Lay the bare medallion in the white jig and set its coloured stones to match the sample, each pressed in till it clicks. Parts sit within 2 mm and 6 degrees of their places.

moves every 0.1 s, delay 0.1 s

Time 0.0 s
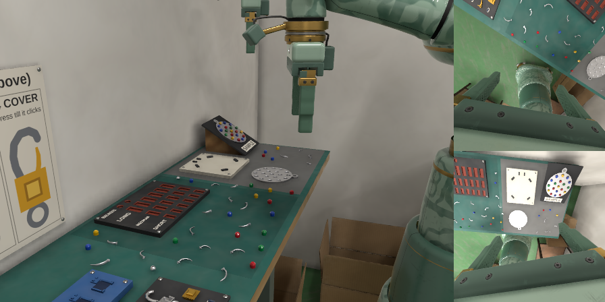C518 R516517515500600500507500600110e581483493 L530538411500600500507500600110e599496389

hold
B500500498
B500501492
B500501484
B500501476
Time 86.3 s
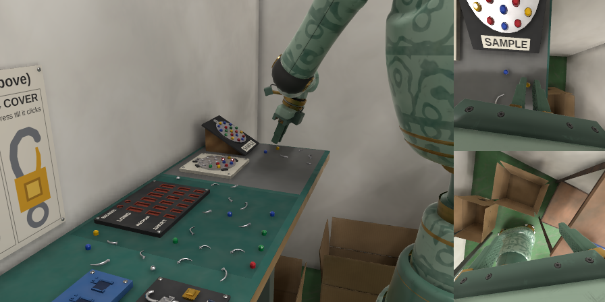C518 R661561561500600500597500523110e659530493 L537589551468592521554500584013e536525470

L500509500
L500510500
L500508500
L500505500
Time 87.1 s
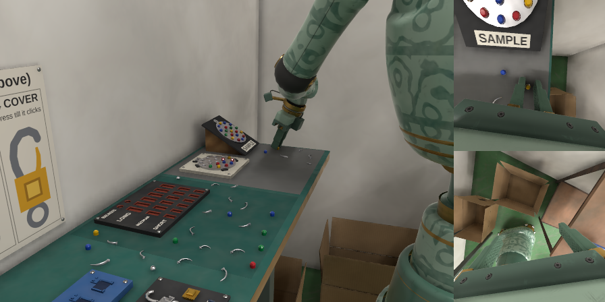C518 R661561561500600500597500523110e659530493 L537593551468592521554500584017e538525471

L500500499500500500483
L500500500
hold
hold
L500498500
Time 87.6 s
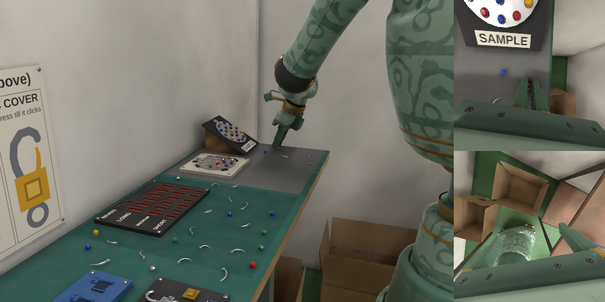C518 R661561561500600500597500523110e659530493 L537593551468593521554500584008e538525471

L500492500
L499485498
L493479493500499500500
L485476488500498500500e481500487
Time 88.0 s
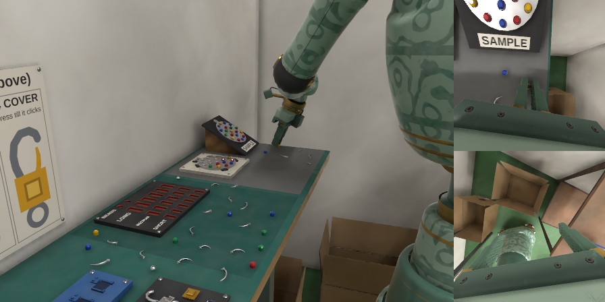C518 R662561561500600500597500523110e659530493 L537589550468593521554500584008e535526469

L474476480499497500500
L466479473499496500500
L462487469499496500500
L460495467500496500500
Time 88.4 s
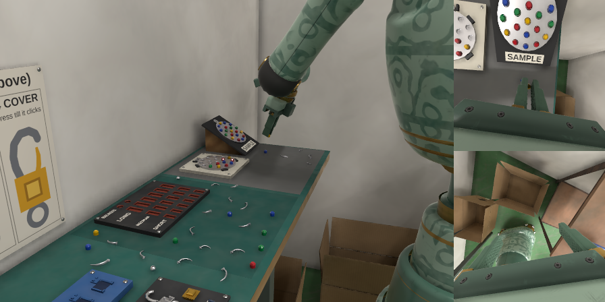C518 R661561561500600500597500523110e659530493 L525579541467593519550499587008e524526458

L459499466500496500500e470494467
L458500466500496500500
L458502466499496500500
L460504467499496500500
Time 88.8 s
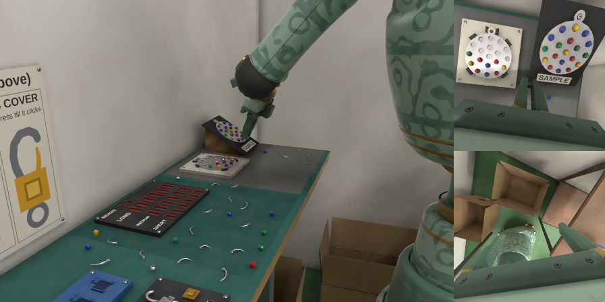C518 R661561561500600500597500523110e659530493 L507579527466593518545499589008e512523444

L464509470500496500500
L469514474500496500500
L477515481
L484512487500498501500
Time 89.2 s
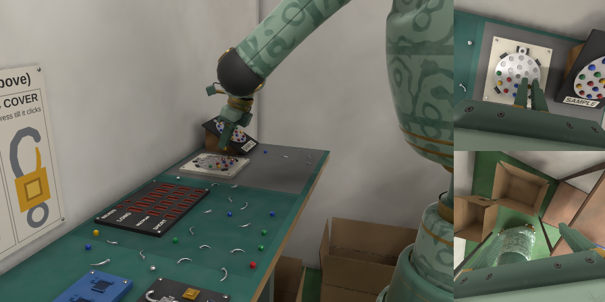C518 R661561561500600500597500523110e659530493 L492584515466593515540500592008e506520435

L492507493
L498502497500499500500
hold
hold
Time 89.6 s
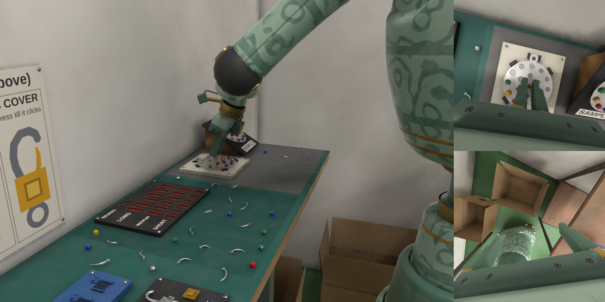C518 R661561561500600500597500523110e659530493 L489586512465593515538500592008e506519433

hold
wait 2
L501499501
hold
hold
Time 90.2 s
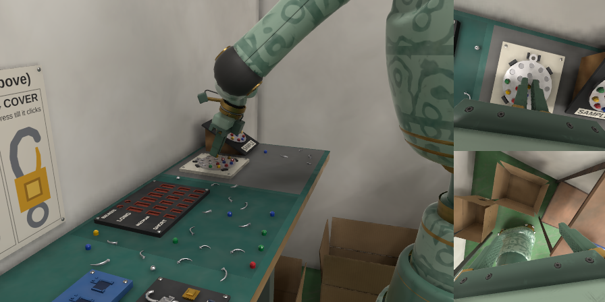C518 R661561561500600500597500523110e659530493 L489586513465593515538500592008e506520434

hold
L501505500
L501510500
L501511500
L500509500
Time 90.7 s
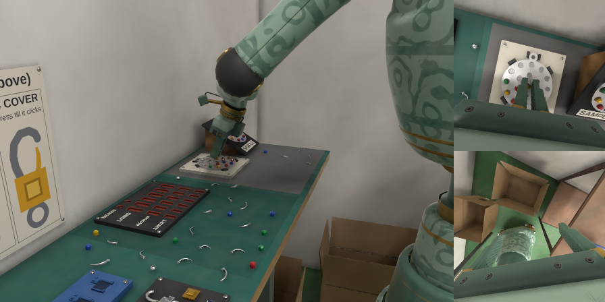C518 R661561561500600500597500523110e659530493 L490589513465593515538500592008e507521434

L499510500
L499512501
L499507500
L500502500
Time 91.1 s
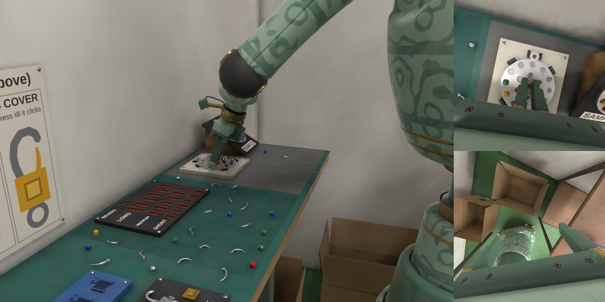C518 R662561560500600500597500523110e659530493 L490590513464592515538500592009e508521435

L501501500
hold
hold
hold
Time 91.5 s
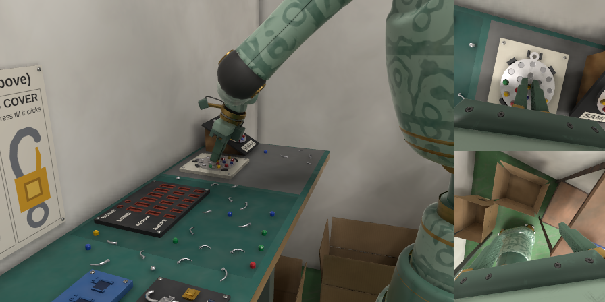C518 R662561560500600500597500523110e659530493 L490590513465592515538500592008e507521434

L500501500500500499510
L500500500500500499505
L500499500
L500493500
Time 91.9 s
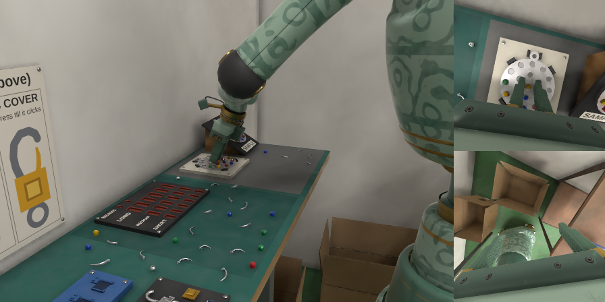C518 R661561561500600500597500523110e659530493 L490590513465593515538500592013e507521435

L501487498
L503485487500501500500e489490486
L507487474
L510491462500502500500
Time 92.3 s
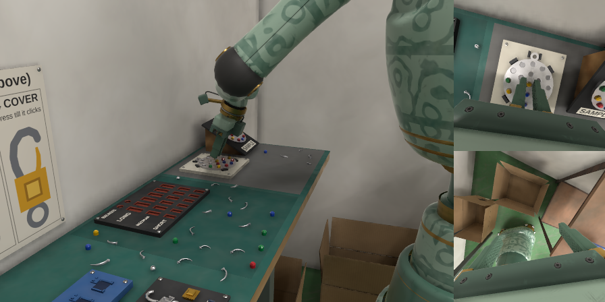C518 R661561561500600500597500523110e659530493 L490585509465593515539500592013e503517429

L513494454500503500500
L513497450500503500500
L514499449
L514500450500502500500
